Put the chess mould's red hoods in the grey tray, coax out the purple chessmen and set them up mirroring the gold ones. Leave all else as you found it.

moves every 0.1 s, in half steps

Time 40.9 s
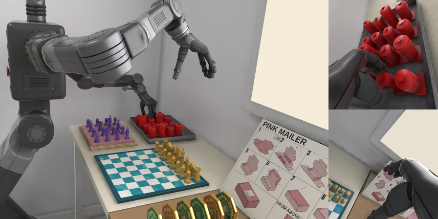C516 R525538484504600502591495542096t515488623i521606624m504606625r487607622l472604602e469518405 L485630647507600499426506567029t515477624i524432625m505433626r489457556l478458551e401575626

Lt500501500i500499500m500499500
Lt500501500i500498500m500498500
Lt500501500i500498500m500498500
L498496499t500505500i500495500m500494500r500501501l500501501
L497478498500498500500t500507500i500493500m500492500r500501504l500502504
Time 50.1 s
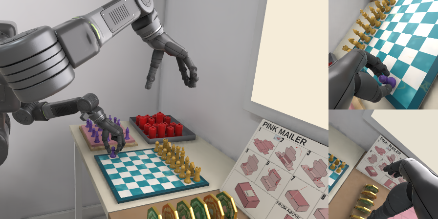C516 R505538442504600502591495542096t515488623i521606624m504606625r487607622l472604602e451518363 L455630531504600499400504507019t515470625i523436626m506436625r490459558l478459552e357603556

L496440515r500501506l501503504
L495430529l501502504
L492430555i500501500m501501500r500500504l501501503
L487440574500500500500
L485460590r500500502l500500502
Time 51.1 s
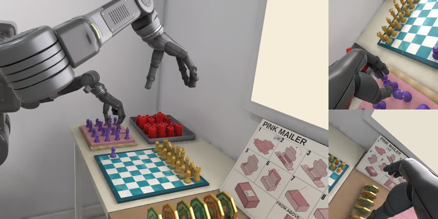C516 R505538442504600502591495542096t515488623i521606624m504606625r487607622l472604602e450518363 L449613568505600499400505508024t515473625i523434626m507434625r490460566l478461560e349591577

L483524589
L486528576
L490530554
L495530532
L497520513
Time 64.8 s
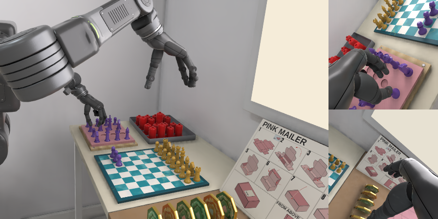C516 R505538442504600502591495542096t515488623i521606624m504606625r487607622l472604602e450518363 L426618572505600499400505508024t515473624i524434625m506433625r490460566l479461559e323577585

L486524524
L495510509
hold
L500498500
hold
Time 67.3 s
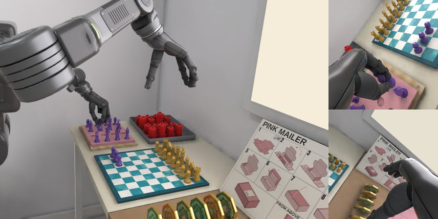C516 R505538442504600502591495542096t515488623i521606624m504606625r487607622l472604602e451518363 L436610556505600500400505507003t514463624i525446625m506443625r490460559l479461554e336586582

L559482404
L560488402
L559492404r500499498l500499498
L559496404
L559504404
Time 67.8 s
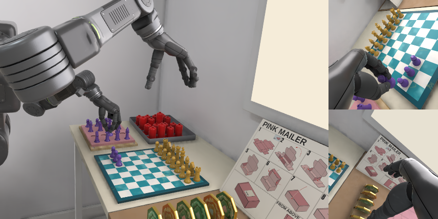C516 R505538442504600502591495542096t515488623i521606624m504606625r487607622l472604602e451518363 L453608530505600500400505507003t514463624i525446625m506444625r490458556l478459551e362597568

L559510404t504483494i497511496r499499499l500499499
L555522408
L553536411e552506441
L544550425e537500463
L532562447e517502472
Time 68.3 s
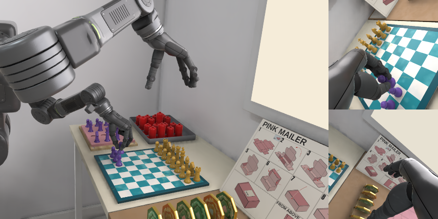C516 R506538441504600502591495542096t515488623i521606624m504606625r487607622l472604602e451518363 L467617508504600500400504507002t515463624i525447625m506444625r490457556l478458551e379599552

L518564468e500508477
L507558485
L501540496
hold
L499504502
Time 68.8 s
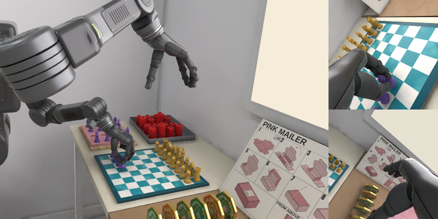C516 R505538442504600502591495542096t515488623i521606624m504606625r487607622l472604602e451518363 L469628504505600500400505507002t515463624i525447625m506444625r490457556l478458551e378601549

hold
Li496511495
L499502502
L497512500
L497518500t502491497i498506498m500504498
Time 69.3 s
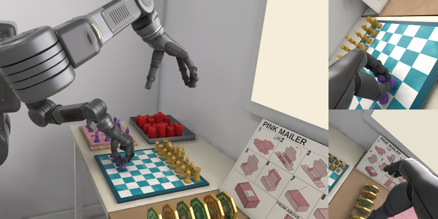C516 R505538442504600502591495542096t515488623i521606624m504606625r487607622l472604602e451518363 L468630504505600500400505507003t514463624i524447625m506444625r490457556l478458551e377601548

L499516502t501500500i501500500m501500500
Lt500501500i501499500m500499500
L499502502t500501500i500499500m500498500
Lt500501500i500498500m500497500
Lt500502500i500497500m500497500
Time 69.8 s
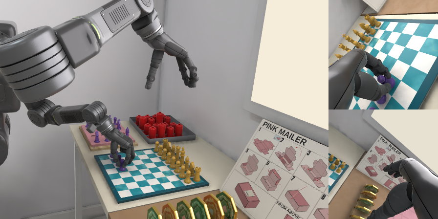C516 R505538442504600502591495542096t515488623i521606624m504606625r487607622l472604602e451518363 L469632504505600500400505507008t514466624i525444626m506441625r490457556l478458551e377601548

L498490503t500509500i501486500m500491500r500500503l500501503
L497470508t501508500i499489500r500501503
L495450522t501504500m500496501r500502507l501502506
L492438542i499499500r500501504l500500503
L485440564r500500504l500499503
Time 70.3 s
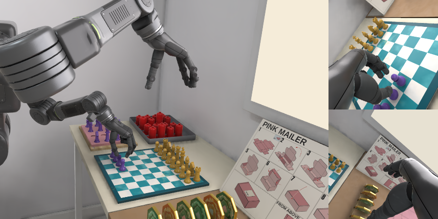C516 R506538442504600502591495542096t515488623i521606624m504606625r487607622l472604602e451518363 L467621510505600500400505507024t515473624i524433626m506434626r490459562l478460556e378600552

L480448586r500500502l500500502
L477460599r500500502
L477470607r500500502
L475478608m500499500l501500501
L475484608
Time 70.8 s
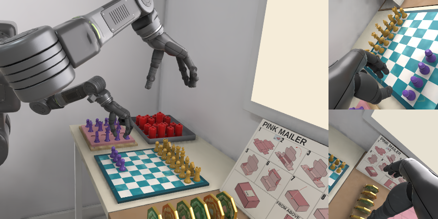C516 R505538442504600502591495542096t515488623i521606624m504606625r487607622l472604602e451518363 L461613537505600500400505507024t515473624i524433626m506433626r490459565l478460559e369594568

L475490608r500501501
L475490608l500501501
L475492608
L477492609
L477492609
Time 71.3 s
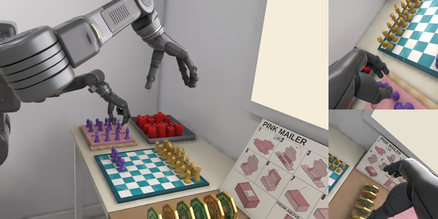C516 R505538442504600502591495542096t515488623i521606624m504606625r487607622l472604602e450518363 L455611565505600500400505507024t515473624i524433626m506433626r490460566l478461560e356585583

L475492608
L474492610
L475494608
L475496608
L474498610
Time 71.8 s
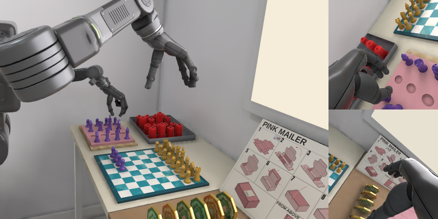C516 R505538442504600502591495542096t515488623i521606624m504606625r487607622l472604602e450518363 L448609594505600499400505507024t515473624i524433626m506433626r490460566l478461560e346575592

L477504609
L477512607
L478524598
L481536582
L487542558
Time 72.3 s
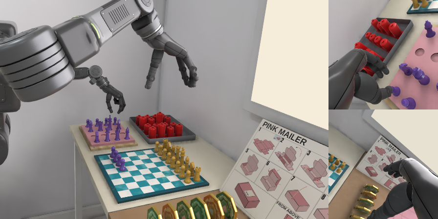C516 R505538442504600502591495542096t515488623i521606624m504606625r487607622l472604602e450518363 L443616619505600499400505507024t515473624i524433626m506433626r490460566l478461560e345571595

L492542532
L497532513
L499516502
hold
L498498499
hold
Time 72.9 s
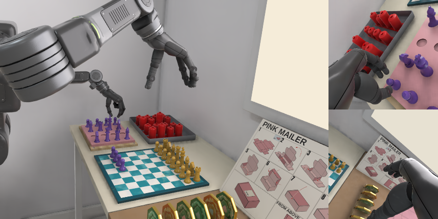C516 R505538442504600502591495542096t515488623i521606624m504606625r487607622l472604602e451518363 L442621621505600499400505507024t515473624i524433626m506433626r490460566l478461560e346573594

L500512500
L501536498
L500546497t500495500i500506500m500506500
L501534498
L500516500t500495500i500506500m500506500
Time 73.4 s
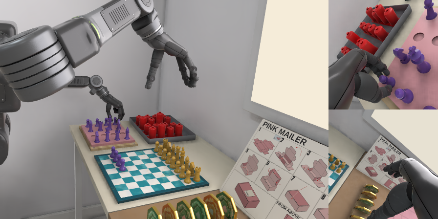C516 R505538442504600502591495542096t515488623i521606624m504606625r487607622l472604602e451518363 L442629621505600499400505507016t515469624i524438626m506437626r490460566l478461560e347576592

L500504500t500496500i500506500m500506500
Lt500496500i500506500m500506500
Lt500496500i500507500m500506500
L498496499t500499500i499502499m500502499
L498494499t500493497i499504498m500504497r500500499l501500499
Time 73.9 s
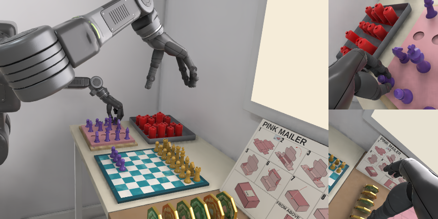C516 R505538442504600502591495542096t515488623i521606624m504606625r487607622l472604602e450518363 L442630621505600500400505507007t515466625i524444626m506443627r490460566l478461560e348576591

L497490500t501485495i498507497m500507496r500500497l501500497
L500480500t502482493i498510496m500510495
L500470497r500500497l501500497
L501458493m499510495r500500497
L503448480t502483494l501499498
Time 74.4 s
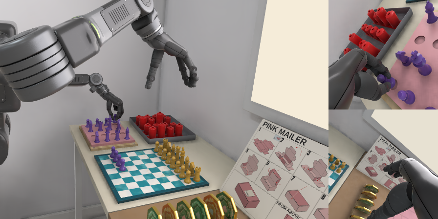C516 R505538442504600502591495542096t515488623i521606624m504606625r487607622l472604602e451518363 L442624621505600500400505507004t515463624i524445625m506444625r490460562l479461556e346574593

L510440459r500500497l500500498
L513442436
L519452415r500499497l500500498
L523464401
L525474392
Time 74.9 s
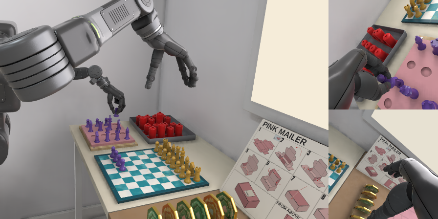C516 R505538442504600502591495542096t515488623i521606624m504606625r487607622l472604602e451518363 L447611603505600500400505507003t515463624i524445625m506444625r490460558l479460553e345573594

L524484389r500499498l500499499
L526490390
L525494392
L526496390r500498499l500499499
L525498392
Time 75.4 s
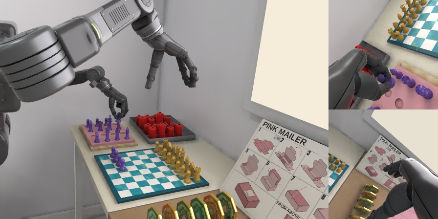C516 R505538442504600502591495542096t515488623i521606624m504606625r487607622l472604602e451518363 L454609574505600500400505507003t515463624i524445625m506444625r490458556l478459551e352580588

L526498390
L525498392
L525498392
L523498391
L525496392
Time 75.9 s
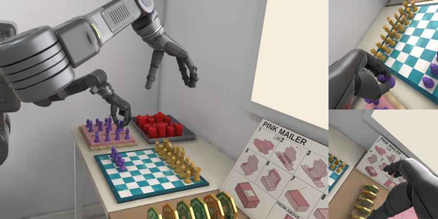C516 R505538442504600502591495542096t515488623i521606624m504606625r487607622l472604602e451518363 L461609545505600500400505507003t515463624i524445625m506444625r490457556l478459551e367589577

L523498393
L523500393
L523506393
L523512391
L522522395
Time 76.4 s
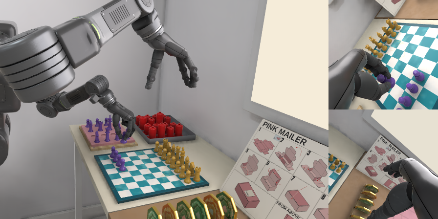C516 R506538442504600502591495542096t515488623i521606624m504606625r487607622l472604602e451518363 L468610516505600500400505507003t515463624i524445625m506444625r490457556l478459551e382595559

L522534402
L517548414
L513558436
L508560461
L502552481
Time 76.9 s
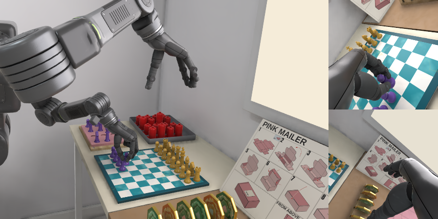C516 R506538442504600502591495542096t515488623i521606624m504606625r487607622l472604602e451518363 L473623496504600500400504507003t515463624i524445625m506444625r490457556l478459551e386598544

L499536494
hold
hold
L499498502
hold
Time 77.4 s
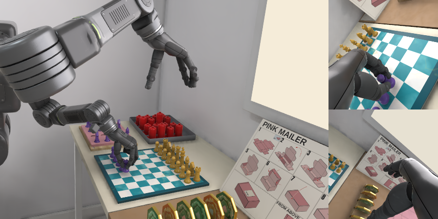C516 R505538442504600502591495542096t515488623i521606624m504606625r487607622l472604602e451518363 L473628495505600500400505507003t515463624i524445625m506444625r490457556l478459551e384599543

L497504500
L496512499
L494518501t501491497i499505498m500505498
L496514502t500501500i500501500m500501500
L499508502i500499500m500499500
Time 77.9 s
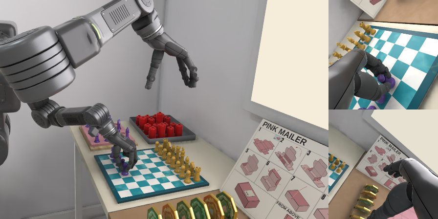C516 R505538442504600502591495542096t515488623i521606624m504606625r487607622l472604602e451518363 L472631495505600500400505507006t515465624i525445626m506444626r490457556l478459551e383600543

Lt500501500i500498500m500498500e503498505
Lt500501500i500498500m500497500
Lt500502500i500497500m500497500
L498488503t500508500i499490500m500491500r500501504l500500502
L496468505t500507500i499491500l500501503
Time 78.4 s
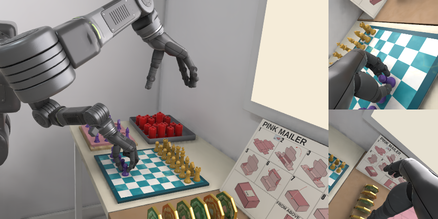C516 R506538442504600502591495542096t515488623i521606624m504606625r487607622l472604602e451518363 L472630495505600500400505507019t515470624i524437626m506436626r490458558l478459552e384600544

L494448513m500495500r500503504l501502506
L489432530r500501505
L483428553m501500500r500501505l500500503
L474436574r500500504l500500502
L471448592l500500502
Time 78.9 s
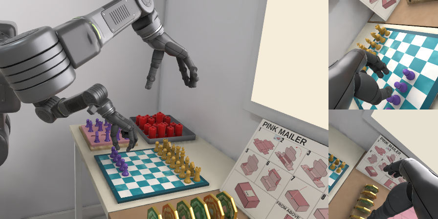C516 R506538442504600502591495542096t515488623i521606624m504606625r487607622l472604602e451518363 L468614508505600500400505507025t515473624i524433626m507433626r490460565l478460558e383597552

L467462599
L465476602e455480576
L463486604
L465490605
L465494605
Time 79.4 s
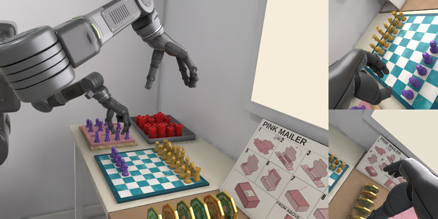C516 R505538442504600502591495542096t515488623i521606624m504606625r487607622l472604602e451518363 L459609535505600500400505507025t515473624i524433626m507433626r490460565l478460559e370592571

L464496607
L464496607
L464496607
L464498607
L464498607
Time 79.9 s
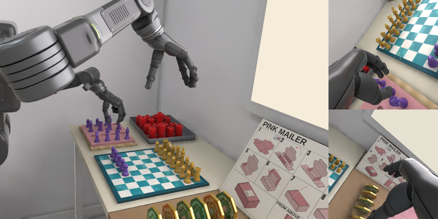C516 R505538442504600502591495542096t515488623i521606624m504606625r487607622l472604602e450518363 L449608562505600500400505508025t515473624i524433626m507433626r490460565l478460559e352583586

L467498606
L467498606
L465498605
L464498607
L465500605
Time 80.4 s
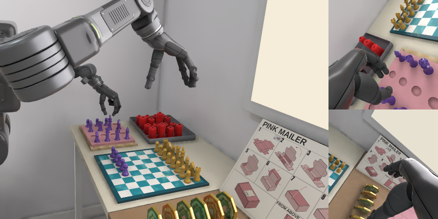C516 R505538442504600502591495542096t515488623i521606624m504606625r487607622l472604602e450518363 L440608590505600499400505507025t515473624i524433626m507433626r490460565l478460559e338570594

L465504605
L465514602
L469528593
L476542575
L483548550
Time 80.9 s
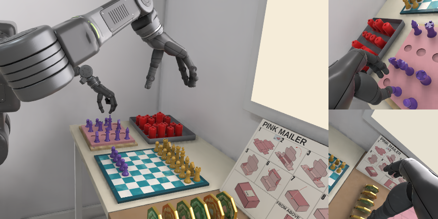C516 R505538442504600502591495542096t515488623i521606624m504606625r487607622l472604602e450518363 L432615614505600499400505507025t515473624i524433626m507433626r490460565l478460559e332564597

L492546527
L496534512
L499516502
hold
hold
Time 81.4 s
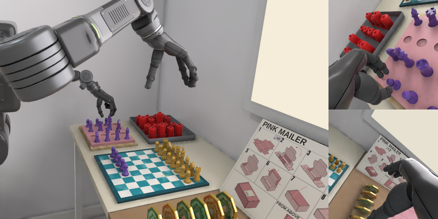C516 R505538442504600502591495542096t515488623i521606624m504606625r487607622l472604602e450518363 L431621616505600499400505507025t515473624i524433626m507433626r490460565l478460559e333567595

hold
hold
L500524500
L500546500t500498501i500504500m500504500
L501546498t500496501i500506500m500506500
L503524500t500495500i500506500m500506500
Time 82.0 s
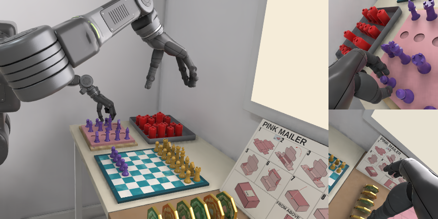C516 R505538442504600502591495542096t515488623i521606624m504606625r487607622l472604602e450518363 L431628616505600499400505507020t515472625i524437626m507437626r490460565l478460559e334570594

L500508500t500494500i500506500m500506500
Lt500494500i500506500m500506500
Lt500495500i500506500m500506500
L500498500t500494499i500507499m500502499
L500496500i499503499m499504498
